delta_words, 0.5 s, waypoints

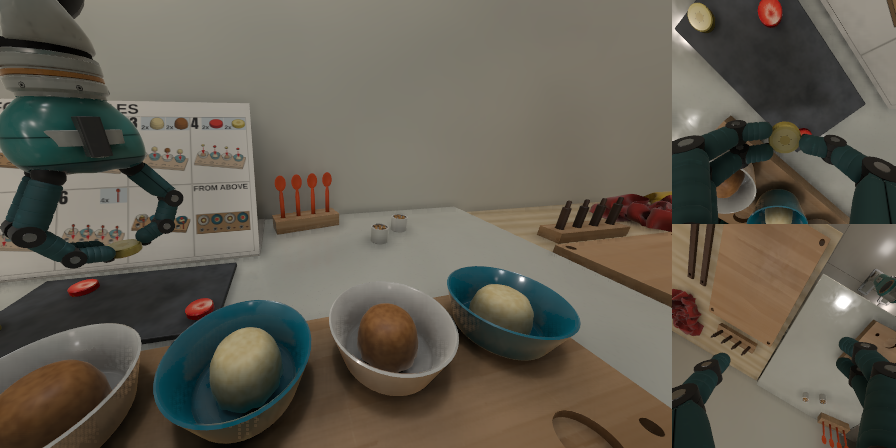R 452 -125 181, 12 97 23, -72 25 -65, 112, tips 0 -65 145, 12 64 147, -12 63 147. L -229 124 230, 0 100 1, 53 -1 85, 23, tips 0 23 130, 12 -19 130, -12 -17 131. Base. Head -13 22. Camera 221, 0 37 93, 100 0 0

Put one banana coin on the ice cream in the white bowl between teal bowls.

R right 0 open 1t500500500i500500500m500500500 L right 182 up 12 near 47 tipaway 0 close 15t500497499i500503498m500502499 B500500500 E500500
